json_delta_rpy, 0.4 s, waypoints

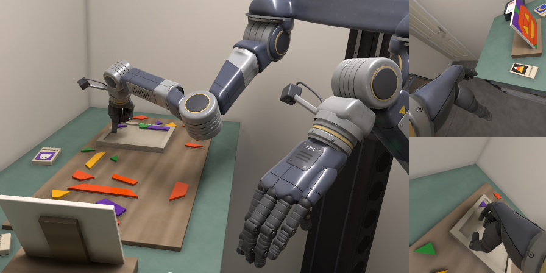R 360 -556 52, 3 -3 -100, -50 -86 1, 19, tips 16 23 107, 17 70 108, 6 43 74, -10 40 65, -21 39 58. L 517 278 198, 0 0 -100, -100 0 0, 96, tips 15 12 123, 21 -106 124, 4 -106 125, -13 -107 122, -28 -104 102. Base. Camera 911 596 517, -58 -73 -35, -80 60 7

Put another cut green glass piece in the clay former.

{"right": {"position": {"x": 82.5, "y": 33.0, "z": -12.0}, "rotation": {"roll": 1.2, "pitch": 1.8, "yaw": 9.7}, "grip": 0.21, "thumb": {"thumb_x": -0.8, "thumb_y": -0.7, "thumb_z": 0.0}, "index": {"index_x": -0.2, "index_y": -0.1, "index_z": 0.2}, "middle": {"middle_x": 0.0, "middle_y": 0.1, "middle_z": -0.1}, "ring": {"ring_x": 0.0, "ring_y": 0.0, "ring_z": 0.9}, "little": {"little_x": 0.0, "little_y": 0.0, "little_z": 1.0}}, "left": {"position": {"x": -0.4, "y": -0.7, "z": 1.0}, "rotation": {"roll": 0.0, "pitch": -0.1, "yaw": 0.0}}, "base": {"forward": 0.2, "left": 0.2, "turn_left": 0.0}}
